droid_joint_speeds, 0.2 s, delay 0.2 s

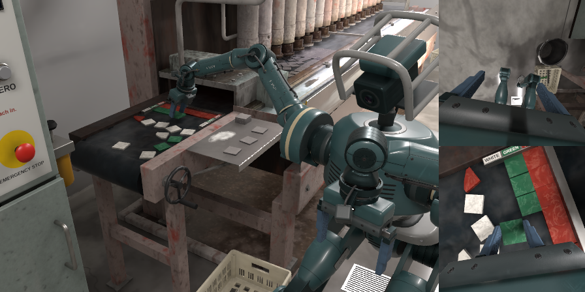R joints 26 132 -82 66 -39 48 14, 54 -842 840, 5 -42 -91, -99 -12 0, 46. L joints 129 36 -100 102 -57 97 -115, 395 132 930, 0 0 -100, 0 -100 0, 110. Torso joints 154. Base. Camera 955 395 1433, -61 -66 -44, -73 68 -2

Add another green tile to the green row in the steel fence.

[0.17, 0.02, -0.08, -0.03, -0.01, 0.03, -0.25, 0.62, 0.00, 0.00, 0.00, 0.00, 0.00, 0.00, 0.00, 0.00, 0.000, 0.000, 0.000, 0.00]
